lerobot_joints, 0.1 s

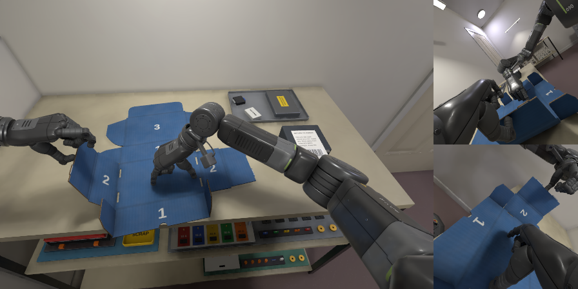R joints 62 20 -60 86 79 -72 -37, 479 20 13, 1 1 -100, 0 100 1, 71, tips 15 -13 122, 15 102 124, 6 44 75, -10 40 66, -22 39 59. L joints 62 52 -49 79 134 -76 -74, 501 203 142, 1 -54 -84, -1 84 -54, 28, tips 15 -18 106, 16 -78 108, 6 -44 75, -10 -40 66, -21 -39 59. Torso joints 238. Base. Head -13 42. Camera 117 -17 526, 67 -16 -73, -22 -98 2
{"right_j1.pos": 61.9, "right_j2.pos": 19.9, "right_j3.pos": -59.9, "right_j4.pos": 86.1, "right_j5.pos": 79.0, "right_j6.pos": -71.8, "right_j7.pos": -37.5, "right_grip.pos": 74, "right_thumb_x.pos": 15.3, "right_thumb_y.pos": -13.3, "right_thumb_z.pos": 122.0, "right_index_x.pos": 15.2, "right_index_y.pos": 101.9, "right_index_z.pos": 124.5, "right_middle_x.pos": 6.1, "right_middle_y.pos": 43.9, "right_middle_z.pos": 74.7, "right_ring_x.pos": -10.0, "right_ring_y.pos": 40.2, "right_ring_z.pos": 66.1, "right_little_x.pos": -21.6, "right_little_y.pos": 39.1, "right_little_z.pos": 59.5, "left_j1.pos": 62.1, "left_j2.pos": 51.9, "left_j3.pos": -48.8, "left_j4.pos": 79.3, "left_j5.pos": 133.7, "left_j6.pos": -75.7, "left_j7.pos": -74.0, "left_grip.pos": 29, "left_thumb_x.pos": 15.5, "left_thumb_y.pos": -18.0, "left_thumb_z.pos": 106.1, "left_index_x.pos": 15.9, "left_index_y.pos": -77.9, "left_index_z.pos": 107.6, "left_middle_x.pos": 6.3, "left_middle_y.pos": -43.6, "left_middle_z.pos": 74.5, "left_ring_x.pos": -9.7, "left_ring_y.pos": -40.4, "left_ring_z.pos": 65.7, "left_little_x.pos": -21.4, "left_little_y.pos": -39.1, "left_little_z.pos": 59.3, "t1.pos": 237.9, "forward.pos": 0.0, "left.pos": 0.0, "turn_left.pos": 0.0, "pan.pos": -12.6, "tilt.pos": 41.7}

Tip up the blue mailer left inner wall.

{"right_j1.pos": 61.1, "right_j2.pos": 19.9, "right_j3.pos": -60.7, "right_j4.pos": 85.5, "right_j5.pos": 78.0, "right_j6.pos": -71.5, "right_j7.pos": -37.5, "right_grip.pos": 58, "right_thumb_x.pos": 18.9, "right_thumb_y.pos": -8.6, "right_thumb_z.pos": 123.2, "right_index_x.pos": 15.8, "right_index_y.pos": 90.9, "right_index_z.pos": 126.8, "right_middle_x.pos": 6.1, "right_middle_y.pos": 43.9, "right_middle_z.pos": 74.8, "right_ring_x.pos": -10.0, "right_ring_y.pos": 40.4, "right_ring_z.pos": 66.3, "right_little_x.pos": -21.2, "right_little_y.pos": 39.0, "right_little_z.pos": 59.9, "left_j1.pos": 65.1, "left_j2.pos": 48.7, "left_j3.pos": -51.4, "left_j4.pos": 84.0, "left_j5.pos": 127.8, "left_j6.pos": -71.1, "left_j7.pos": -66.4, "left_grip.pos": 31, "left_thumb_x.pos": 15.5, "left_thumb_y.pos": -16.3, "left_thumb_z.pos": 107.0, "left_index_x.pos": 16.0, "left_index_y.pos": -77.4, "left_index_z.pos": 107.7, "left_middle_x.pos": 6.3, "left_middle_y.pos": -43.6, "left_middle_z.pos": 74.6, "left_ring_x.pos": -9.7, "left_ring_y.pos": -40.4, "left_ring_z.pos": 65.8, "left_little_x.pos": -21.2, "left_little_y.pos": -39.1, "left_little_z.pos": 59.3, "t1.pos": 237.0, "forward.pos": 0.0, "left.pos": 0.0, "turn_left.pos": 0.0, "pan.pos": -12.6, "tilt.pos": 41.7}
